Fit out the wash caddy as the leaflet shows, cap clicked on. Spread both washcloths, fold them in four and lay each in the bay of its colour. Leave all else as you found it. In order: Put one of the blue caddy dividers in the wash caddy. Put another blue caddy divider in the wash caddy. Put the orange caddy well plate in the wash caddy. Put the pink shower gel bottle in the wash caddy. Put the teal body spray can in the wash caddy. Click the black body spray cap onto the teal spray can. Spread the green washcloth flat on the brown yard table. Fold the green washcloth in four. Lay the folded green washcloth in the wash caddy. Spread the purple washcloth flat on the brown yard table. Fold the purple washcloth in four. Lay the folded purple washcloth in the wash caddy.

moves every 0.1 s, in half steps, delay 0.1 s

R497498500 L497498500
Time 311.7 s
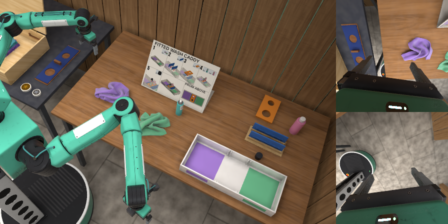C556 R488839349499600500575501434110e473782440 L412827574501600500576500435110e319785569

R497492500 L497492500
R497478500e499484504 L497480497e504484498
R497462497e499466504 L497462497e504466498
R497450497e499456504 L496450499e504456498
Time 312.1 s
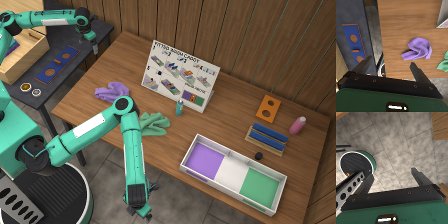C556 R488836349499600500575501434110e473781440 L412825574500600500576500435110e320784569

R496452499e499458504 L496450499e506458500
R497458500e499460504 L497458500e506460500
R497472500e500472506 L499474501e504470501
hold
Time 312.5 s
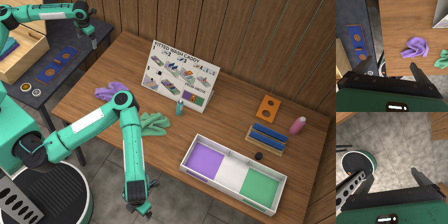C556 R488827349499600500575501434110e473771440 L412815574500600500576500435110e319774569

hold
hold
hold
L497496497
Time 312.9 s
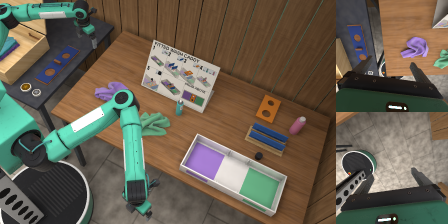C556 R488827349499600500575501434110e473769440 L412815574500600500576500435110e319772569

L490498496
L474502492
L451504485
L423508477
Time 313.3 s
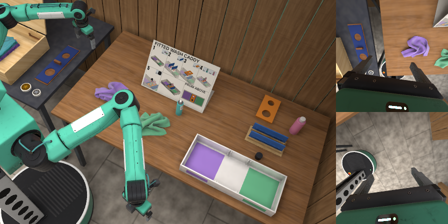C556 R488827349499600500575501434110e473769440 L409816573500600500576500435110e317773569

L406510472
L400512470e408510510
L398512468e408508505
L398512468e409510500
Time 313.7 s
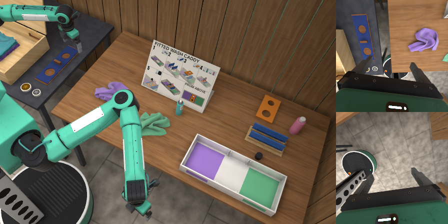C556 R488827349499600500575501434110e473769440 L391818567501600501576500435110e300775572

L398514468
L398512468
L401512468499502501500
L398512468
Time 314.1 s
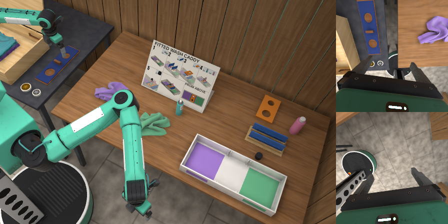C556 R488827349499600500575501434110e473770440 L370821561501600501576500435110e280777572

L401512468
L401512468
L414510472e421516473
L434508480e440512477
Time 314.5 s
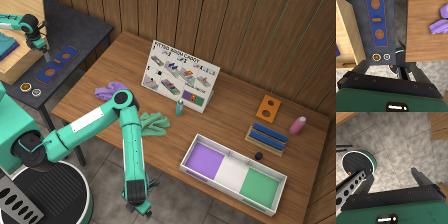C556 R488827349499600500575501434110e473770440 L350824555501600501575500434110e260782567

L460504487e467508486
Le488504495
L497500497499500501500
hold
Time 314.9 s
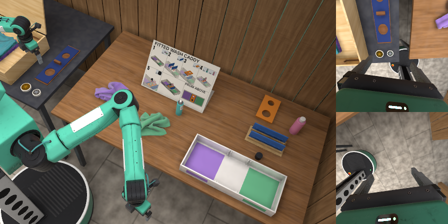C556 R488827349499600500575501434110e473770440 L343825553501600501575500434110e251784564

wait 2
L497496497
L497496497
L497496497
hold
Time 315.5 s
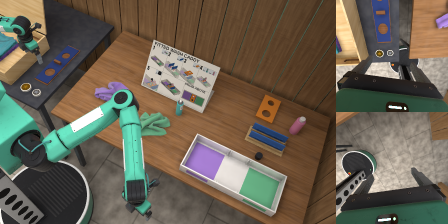C556 R488827349499600500575501434110e473770440 L343825553500600500575500434110e251784564

hold
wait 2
R501496496
R504494493497498500500
R507490490496496499500
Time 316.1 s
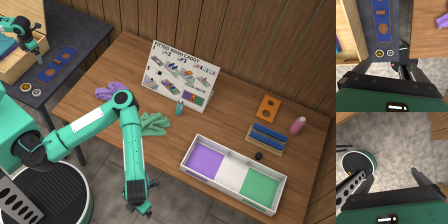C556 R488826348499600500575500434110e473770440 L343825553500600500575500434110e251784564

R511484485491496497500e502514504
R516478482490496499500e504522504
R519474480487492499500e506524503
R523470475486490498500e506524503 L499498499
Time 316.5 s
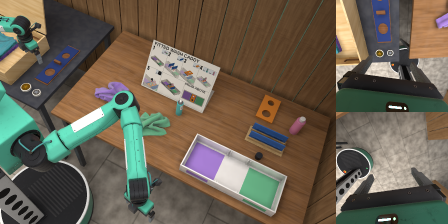C556 R491823346500600494577496437110e474772440 L343825553500600500575500434110e251784564

R527464474483490498500e506526503
R529458475482490499500e507532501
R534452475477486501500e508538500
R539448476475484501500e508542500
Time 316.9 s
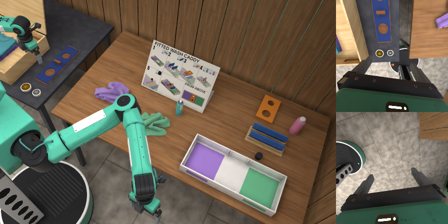C556 R497815341502598481582488444110e475777440 L343825553500600500575500434110e251784564

R542442479472484501500e507544501
R546438483470482502500e508546497
R551432490468480505500e507548498
R555430497466478507500e508554494
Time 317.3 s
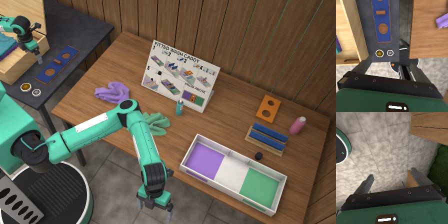C556 R507802337503592462589480459110e477786439 L343825553500600500575500434110e251784564

R558430505465476508500e508554491
R561430513462474511500e507562490
R566430526459474514500e505564488
R572434540455472519500e505564486
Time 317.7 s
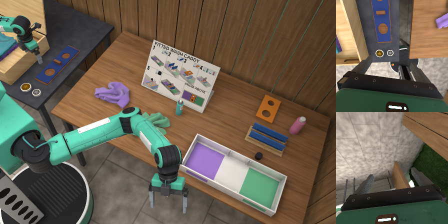C556 R520787339505579439596479481110e479796437 L343824553500600500575500434110e251784564

R576442554454472523500e502564486
R577450567451472526500e501570482
R579460579450472527500e499572477
R580470588449472529500e499568475
